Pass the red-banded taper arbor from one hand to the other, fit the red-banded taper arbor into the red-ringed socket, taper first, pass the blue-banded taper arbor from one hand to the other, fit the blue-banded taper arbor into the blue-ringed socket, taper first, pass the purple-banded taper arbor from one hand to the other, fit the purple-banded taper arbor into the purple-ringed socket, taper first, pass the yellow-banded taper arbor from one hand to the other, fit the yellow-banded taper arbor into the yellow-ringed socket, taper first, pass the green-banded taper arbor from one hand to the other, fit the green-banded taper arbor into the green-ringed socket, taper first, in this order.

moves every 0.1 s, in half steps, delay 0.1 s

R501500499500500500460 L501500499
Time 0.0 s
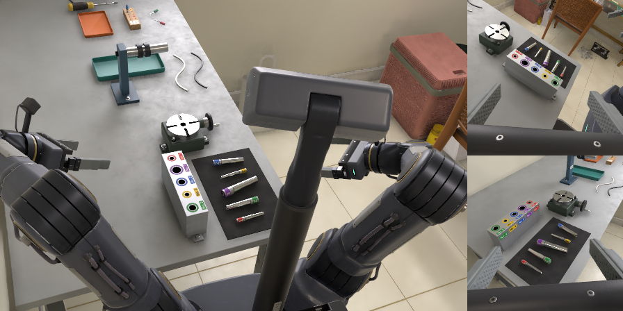C545 R568706468424546546551496586110e588635381 L442694444569552551569474433110e451637360

R497506500500496497460
R491516502499492496460
R480534505498482489500 L500498500
R471554507495472483460
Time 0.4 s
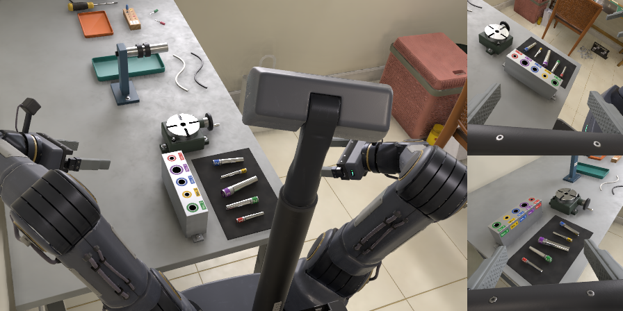C545 R566709468424548543547496588089e589635382 L442694444569552551569474433110e451637360

R458574510494458478460
R448590511494446478460
R444598513495440483474
R443602511495436488500
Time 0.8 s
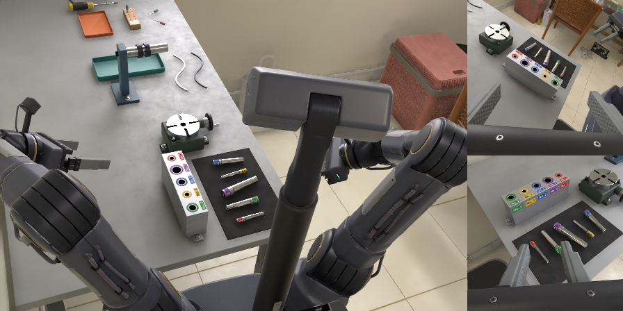C545 R557726471422561515514495599032e599636401 L442694444569552551569474433110e451637360

R443600511493436495500
R446600511493436501500
R457596509493450504500
R473588503496470504500
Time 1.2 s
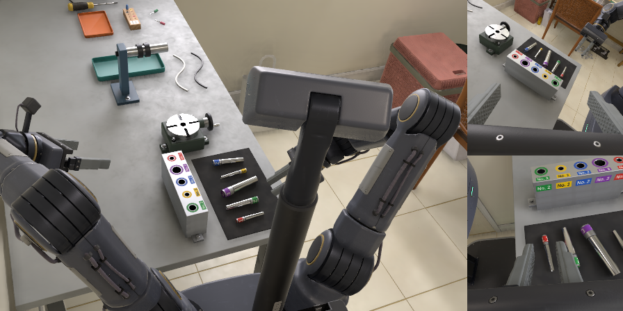C545 R545747474426562475468499595027e606648437 L442694445569552551569474433110e451637360

R489566499500486503500
R497542497
R500522497500500500500
R501508499
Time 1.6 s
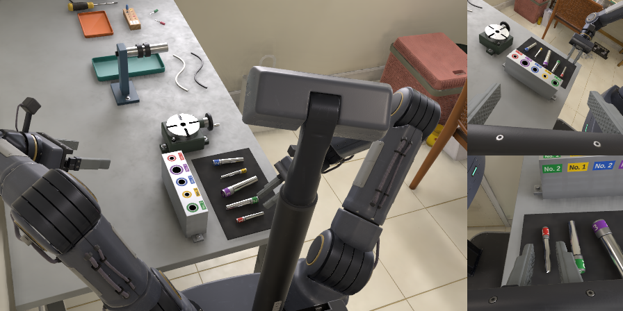C545 R542760474428561467459500591027e606660453 L442694444569552551569474433110e451637360

hold
hold
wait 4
R500496497
hold
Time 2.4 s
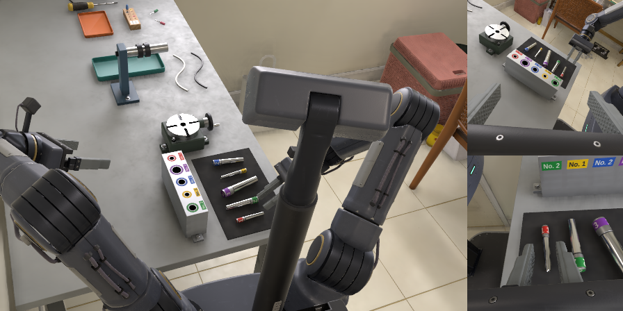C545 R542761474428561468459500591027e606660454 L442694444569552551569474433110e451637360

hold
R501500499
R500502497
R496506496
R489514494
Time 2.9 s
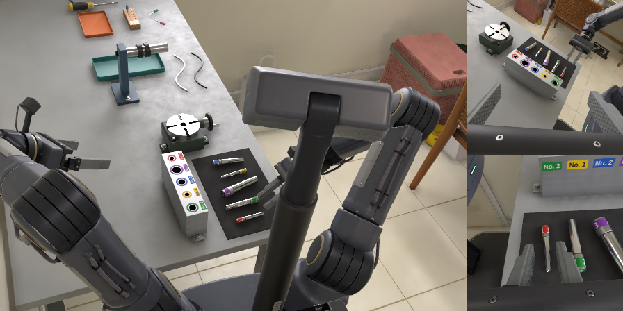C545 R543761474428561468459500591027e606660454 L442694444569552551569474433110e451637360

R479526489
R474536486
R474540486500502500500
R479536489
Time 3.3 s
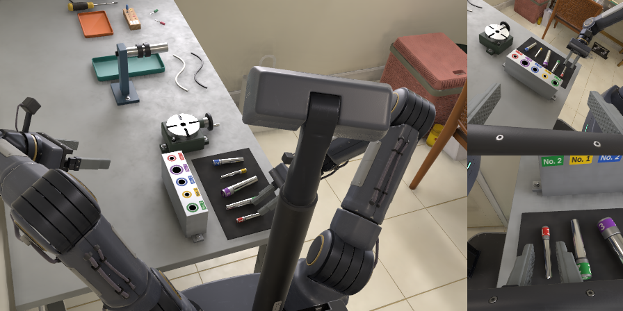C545 R539766472427561467459500591027e605664457 L442694444569552551569474433110e451637360

R488526492
R495516497
R499508499
hold
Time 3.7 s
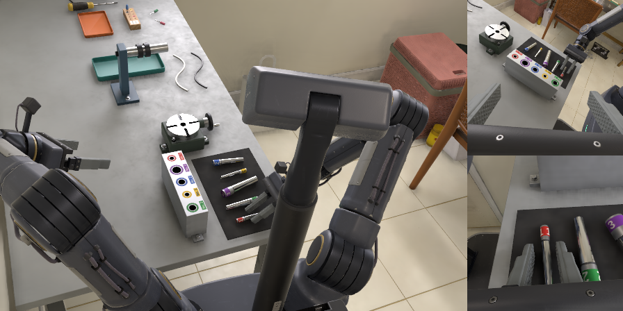C545 R535772471427561468460500592027e605668461 L442694444569552551569474433110e451637360

R501500499500500500473
hold
hold
hold
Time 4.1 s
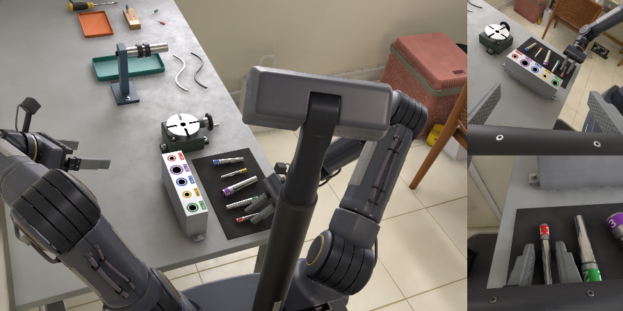C545 R535773471427561468460500592019e605669462 L442694444569552551569474433110e451637360

R500498497
hold
hold
L501498499501500501460
R501492499 L506500500507504505460
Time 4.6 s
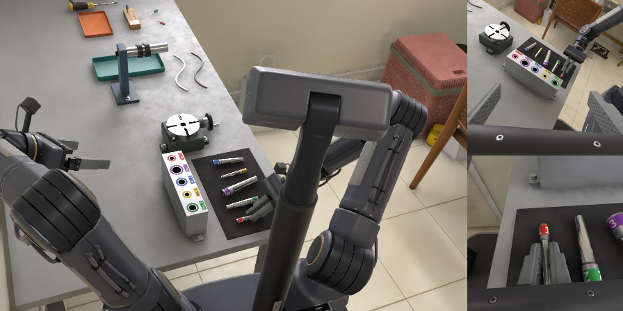C545 R535773470427561468460500592010e605669462 L442694444569552551569474433110e451637360

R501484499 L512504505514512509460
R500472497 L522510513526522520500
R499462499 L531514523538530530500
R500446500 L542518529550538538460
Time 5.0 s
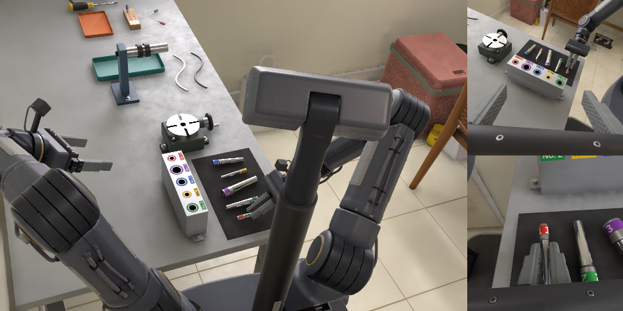C545 R535768470427561468460500592010e605666460 L445695447569552550563491423087e451637360

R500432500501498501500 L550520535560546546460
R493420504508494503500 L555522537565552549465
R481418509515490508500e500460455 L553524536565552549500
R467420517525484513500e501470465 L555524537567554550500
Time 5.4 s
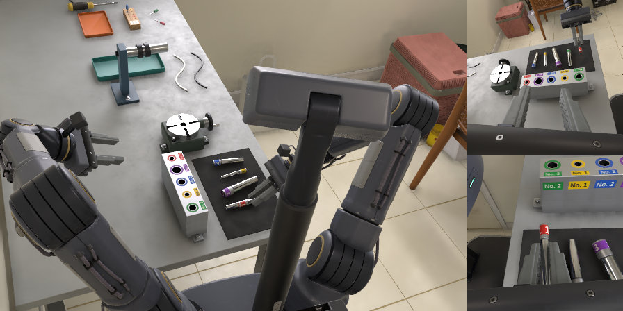C545 R534754471427561468457496590010e604657452 L456700455569553549528544414031e450637362

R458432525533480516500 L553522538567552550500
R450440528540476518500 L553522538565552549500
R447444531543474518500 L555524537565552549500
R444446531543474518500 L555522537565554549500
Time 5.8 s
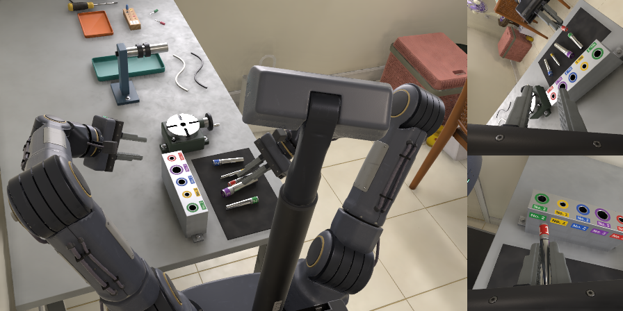C545 R525740477425560472446469578010e603652446 L467705463568554549476580445031e447638367

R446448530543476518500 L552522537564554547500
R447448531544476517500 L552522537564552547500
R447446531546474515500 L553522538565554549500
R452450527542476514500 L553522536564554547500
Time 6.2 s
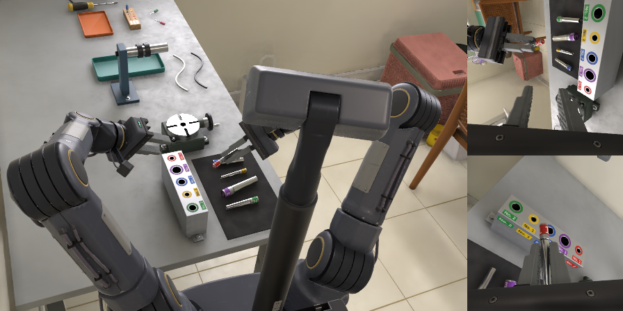C545 R513729484423559477439441552010e601651446 L479710472568556548436577501031e445639375

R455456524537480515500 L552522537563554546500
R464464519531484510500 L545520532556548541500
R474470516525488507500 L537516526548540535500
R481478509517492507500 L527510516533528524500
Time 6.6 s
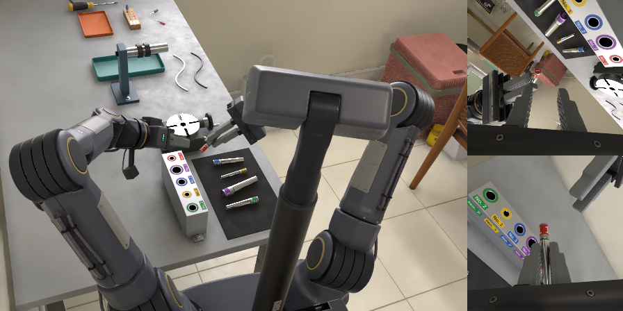C545 R504720489421558481439425526010e599652448 L489715480567557547427542554031e442641384

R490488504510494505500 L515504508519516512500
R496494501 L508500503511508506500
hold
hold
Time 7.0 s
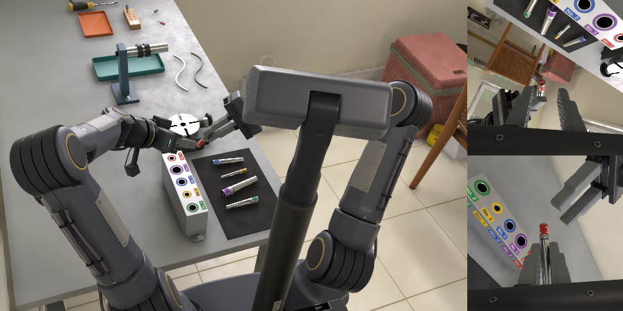C545 R502718490420557481440422519010e598652449 L492716482567557547431527567031e441642388

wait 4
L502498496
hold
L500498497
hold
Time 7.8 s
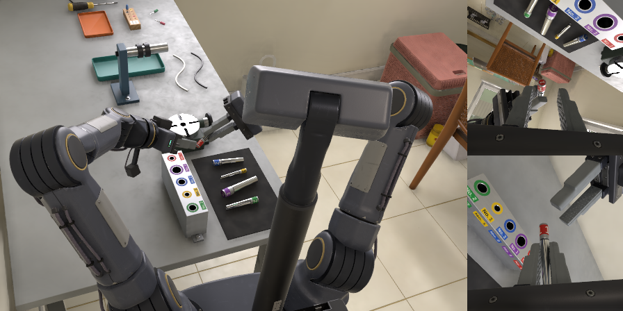C545 R502718490420557481440422519010e598652449 L492716482567557547430527566031e442642388

hold
L510502502
L521508505499500501500
L530516513
L534522517
L530520516
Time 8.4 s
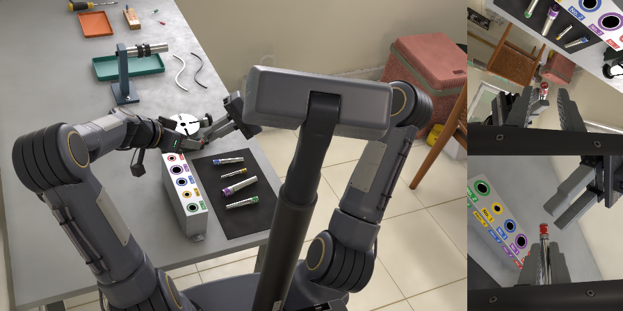C545 R502718490420557482440422519010e598652449 L496718483567558547430527566031e442643391

L522514513
L510508505
L503502500
hold
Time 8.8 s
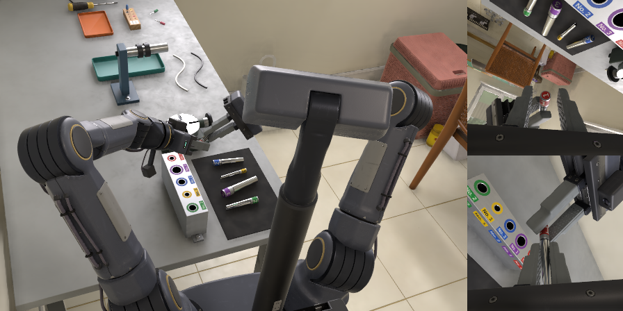C545 R502718490420557481440422519010e598652449 L500722486567558546430527566031e442644396

L500498497500500500469
hold
hold
hold
hold
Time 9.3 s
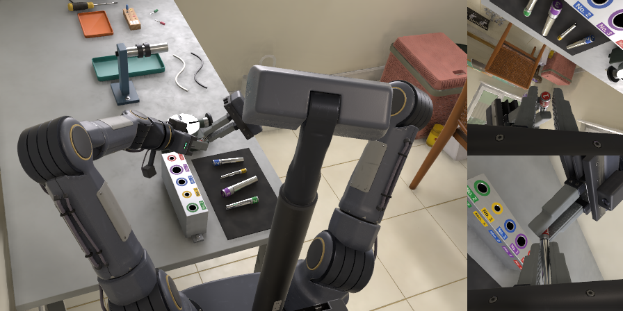C545 R502718490420557481440422519010e598652449 L500722486567558546430527566012e442644396

hold
hold
hold
R499498499500500500522
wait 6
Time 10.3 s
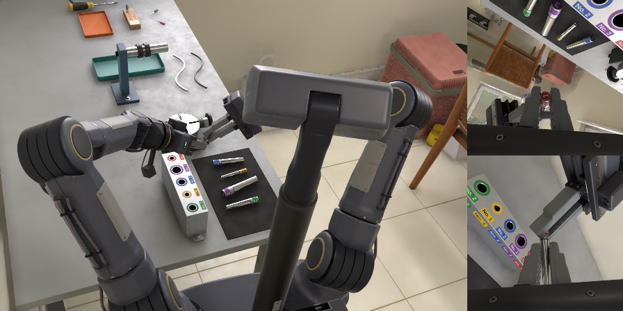C545 R502718490420557481440422519010e598652449 L500722486567558547430528566011e442644396

hold
hold
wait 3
R510494499
R520486501 L500498500499500499500
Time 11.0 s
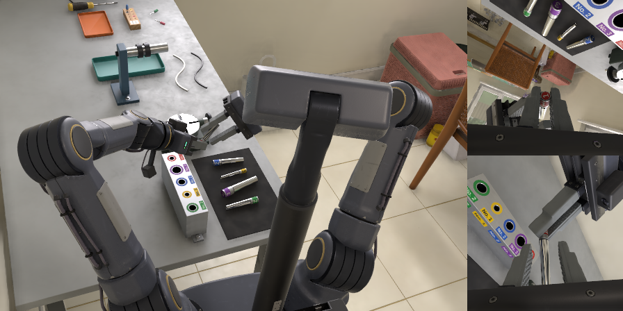C545 R502718490420557481440422519032e598652449 L500722486567558546430527566011e442644396

R536474508 L499498501496494496500
R550468514499502499500 L496500501489488491500
R562484527485512495500 L491500505477478483500
R564510545468522494500 L488500511465466475500
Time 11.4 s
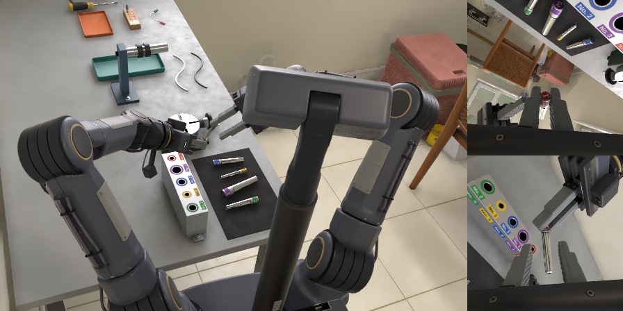C545 R509714492420557482440423520032e601650445 L500722487567558547429533562011e442645397

R549544555454528490500 L486502515454454469500
R531570558447534489500 L482502516447446462500
R521582559444536486500 L479502519443442457500
R521582559444538486500 L479500519440440454500
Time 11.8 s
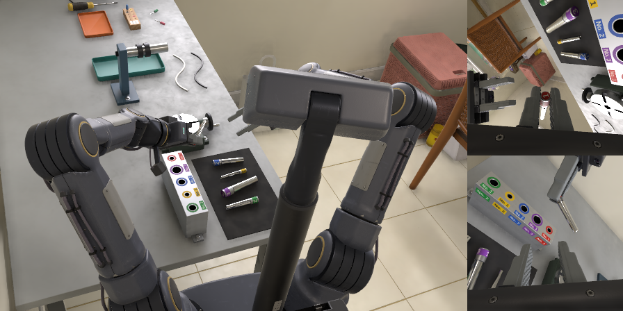C545 R520722503420557480442438553032e601656452 L497723490565558549426563522011e444644398

R522580558445538487500 L481502517443440454500
R521582556445536487500 L478502517443440454500
R521584556447536486500 L478502517442440453500
R518584551453532486500 L479502519443440452500
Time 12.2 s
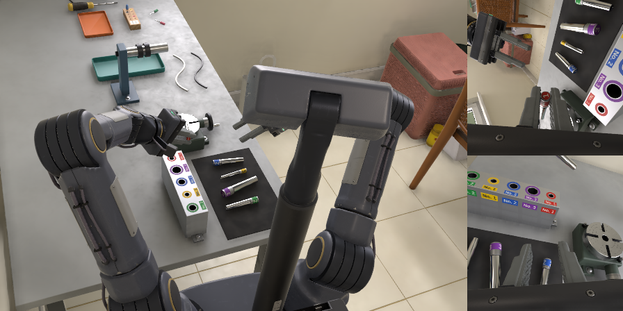C545 R525740516420556478457473586032e596668465 L492723494562559552455581462011e447643400

R514578533468522491500 L479502519446438452500
R506568516483512496500 L479502519446438452500
R503550506 L478500517445438450500
R500530500 L479500519446440449500
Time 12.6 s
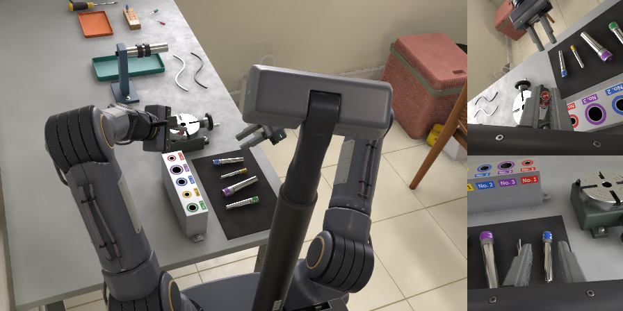C545 R527757524421556476471500596032e593681474 L488724499559559555509563423011e450643403

R500512497501500499500 L481502517449440449500
R500504497 L479506516452440452500
L484518512461452460500
L488532508472468472500
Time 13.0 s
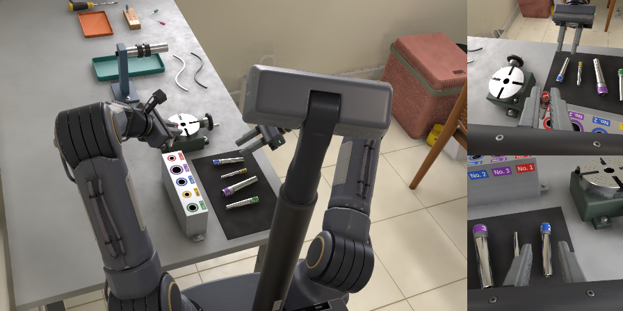C545 R528761525421556477472500596032e593684475 L483725503556559557560518422011e453644406

L493536504487484485500
L497528500496494496500
L500514497500498500500
hold
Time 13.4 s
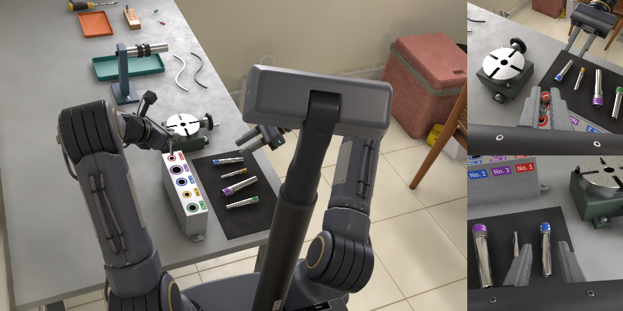C545 R528761525421556477472500596032e593684475 L482732504556559558572500431011e452646410

hold
hold
L499504499
L499512499
L499516499
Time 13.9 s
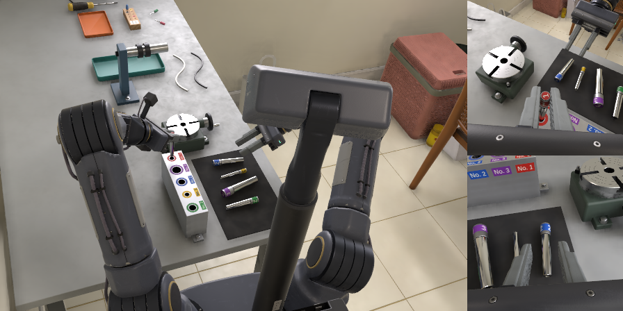C545 R528761525421556477472500596032e593684475 L482733504555559559573500431011e452647410

L500518497501502499500
L500524497
L500532497e497516521
L500540497
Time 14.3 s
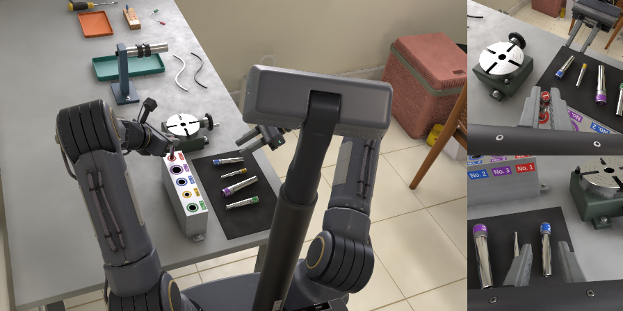C545 R528761525421556477472500596032e593684475 L482737504556559558572500431011e450649413

L500544497
L500540497
L500532497
L500522497
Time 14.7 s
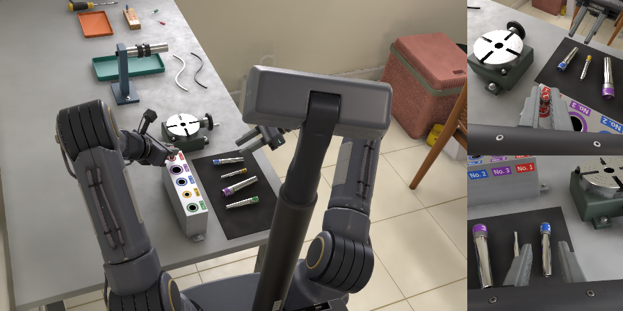C545 R528761525421556477472500596032e593684475 L482746505556559559572500431011e449653418

L500516497
L500516497
L500520497
hold
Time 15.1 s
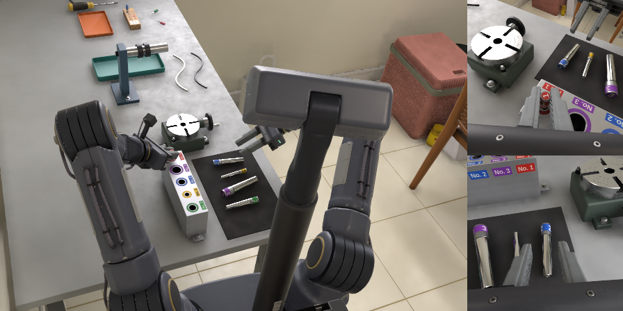C545 R528761524421556477472500596032e593684475 L482749505556558559572500431011e448655420

hold
R499498499
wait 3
L500514497
L500510497
L500502497
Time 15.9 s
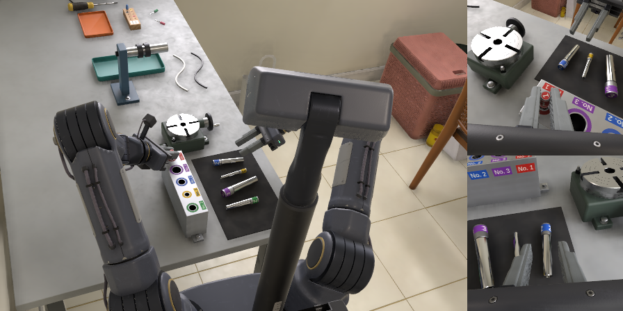C545 R528761524421556477472500596032e593684475 L482749505557557559572500431011e447655420

L500498497
L500496497
hold
hold
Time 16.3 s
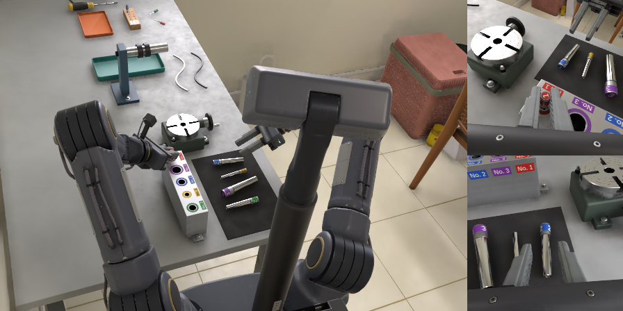C545 R528761525421556477472500596032e593684475 L482749505556558559572500431011e448655419

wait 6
L502494496
hold
hold
R496504496 L502494496500500500511
R489512494 L502496496
R476524492500502500500
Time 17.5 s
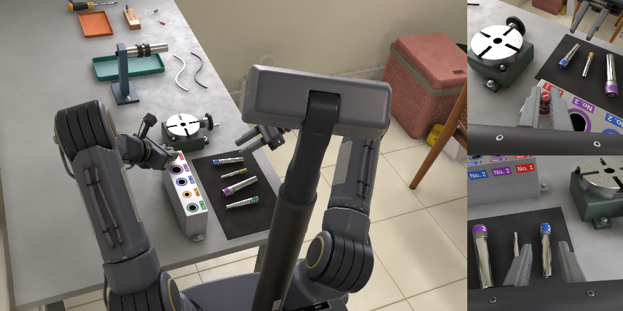C545 R527761524421556477472500596032e593684475 L482749505556558559572500431011e448654419

R469534490
R469536490500502500500
R475534490
R486526494
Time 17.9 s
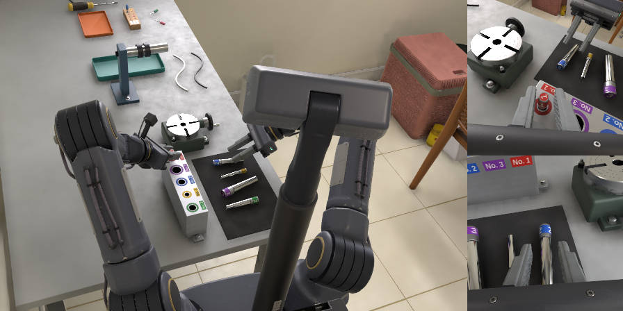C545 R522768523420556478473500596032e590687477 L482748504556558559572500431022e448654419

R492518497
R496508498
hold
R500498497
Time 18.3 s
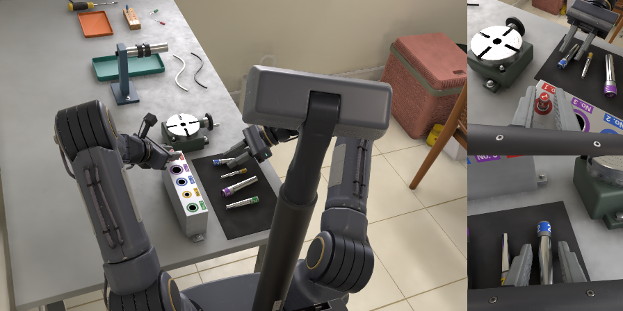C545 R519772522420556478473500596032e589690478 L482748504556558559572500431022e448654419

R501498499500500500468
hold
R500498497
hold
hold
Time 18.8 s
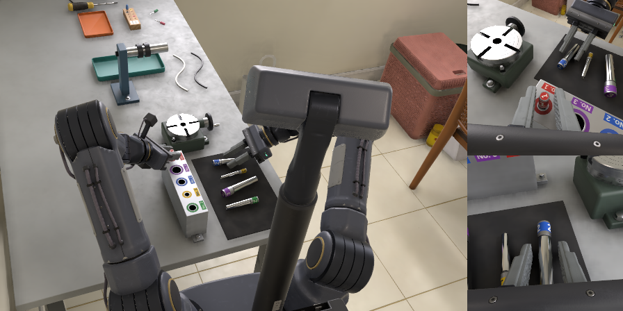C545 R520772522420556478473500596032e589690478 L482748504556558559572500431022e448654419

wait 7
L499500499
hold
hold
hold
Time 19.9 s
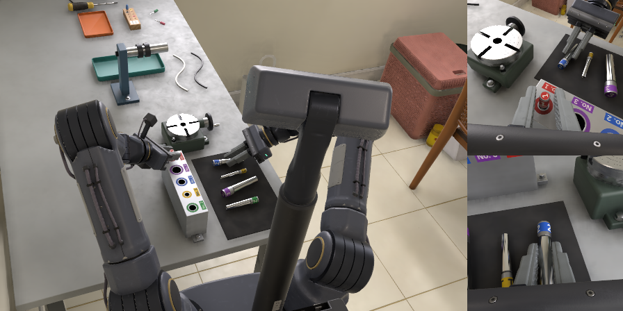C545 R519772522420556478473500596016e589690478 L482749504556558559572500431022e448654419

R500494497 L497490494
R500488497 L495476491500500500515
R499476499 L489454485
R499464499 L485436481503504503500
R500452497 L486430478516518518500
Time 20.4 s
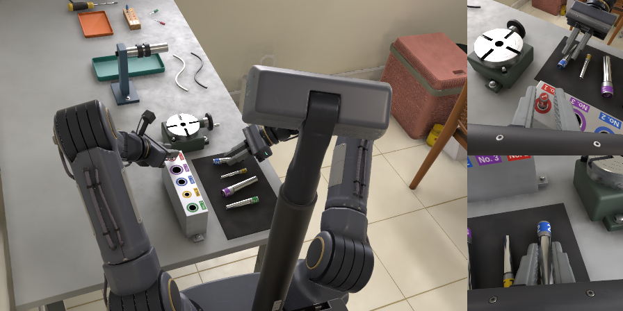C545 R519770522420556478473500596016e589688478 L481744503556558559572500431022e449651415

R501442499 L491432478532536533500
R497434497504498502500 L501450483544550544500
R495426494507496502500 L508466488550558549500
R488422487514490504500 L512476489553560550500
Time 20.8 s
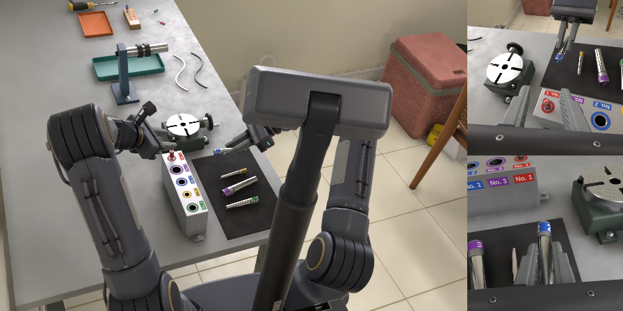C545 R519759522420556478473499596016e590681474 L479731499557559558552529419037e449645405

R481426479522484507500e510460475 L512478489553560550500
R475432472532478509500e513464475 L512476489555560550500
R472440469538476509500 L512476489555560550500
R469442466540474512500 L511478488557560548500
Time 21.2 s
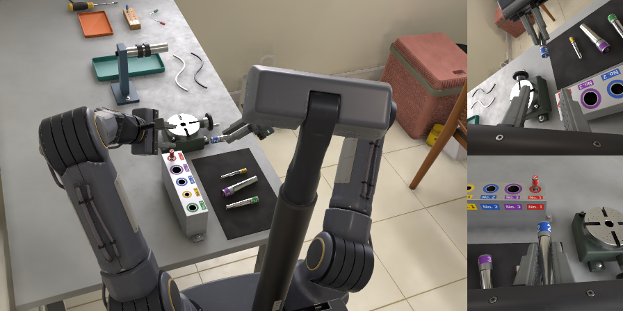C545 R516744518420557479463483591016e592672469 L481726497560558555498569428037e447644402

R468444464542472511500 L509478489557560548500
R468444464542472511500 L510478491558560547500
R468444464541472509500 L512476489558560547500
R469446466541472509500 L512476489557558546500e496498490
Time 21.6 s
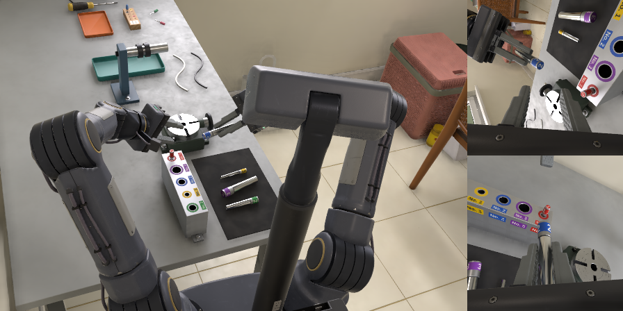C545 R509732511420557480449454573016e593664463 L484721495563558552447581473037e445644399

R469448466538474509500 L512476489558558544500e498498491
R473452470534478508500 L512478489558558544500
R476456473531480507500 L509478489557556543500
R481466479525484507500 L510480491550550535500
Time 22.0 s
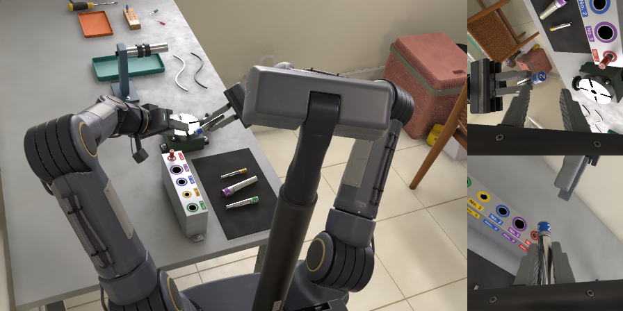C545 R503722505420557481441434547016e594659458 L486717494565558549424557533037e443644396

R485474484518488505500 L509484492542542529500
R489482488513490502500 L506488495530528521500
R495488491507494502500 L503492495519516512500
R499492496504498502500 L502496496508508506500
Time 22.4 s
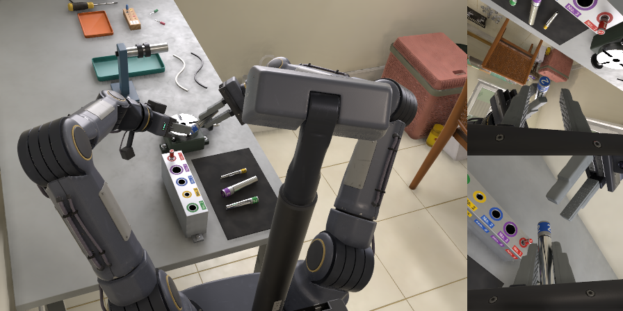C545 R499716501420557481440426530016e594656455 L488713492567558547431524568037e442644395

hold
L501498499
hold
L501500499
L508504503501500499500
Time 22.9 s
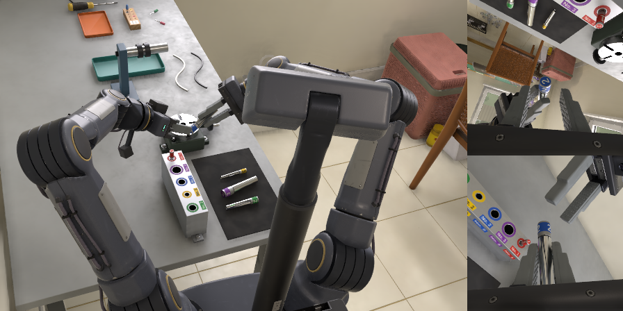C545 R499715501420557482440425528016e594656455 L488713492567558547433520571037e442644394

L516510509
L525520516
L533524519
L529520517
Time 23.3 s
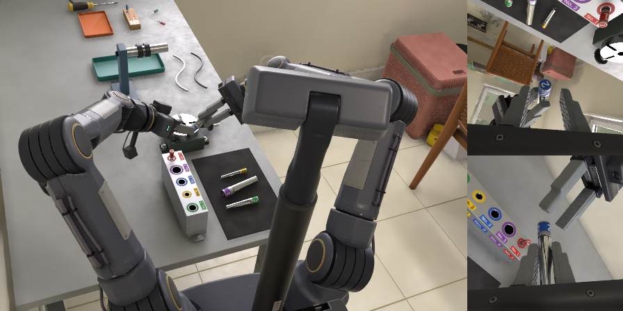C545 R499715501420557482440425528016e594656455 L491716494567557547433520571037e442645398

L521514511
L510508505
hold
R500498497 L500498497
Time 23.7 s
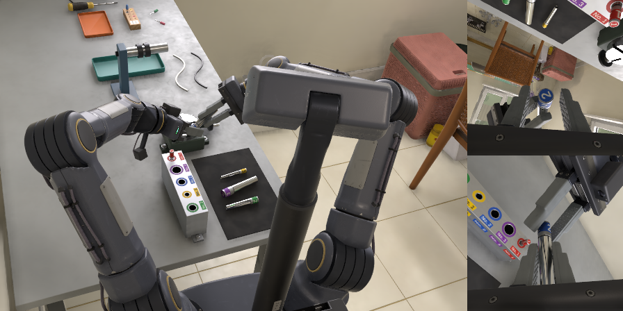C545 R499715501420557482440425529016e594656455 L495719497567557547433520571037e442647403

L500498497500502500463
L500498497
hold
hold
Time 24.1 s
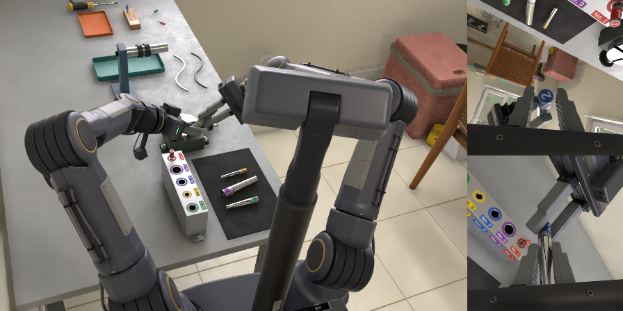C545 R499716501420557482440425529016e594656455 L496719497568557547434520572020e442647403

hold
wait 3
R500498497500500500522
hold
hold
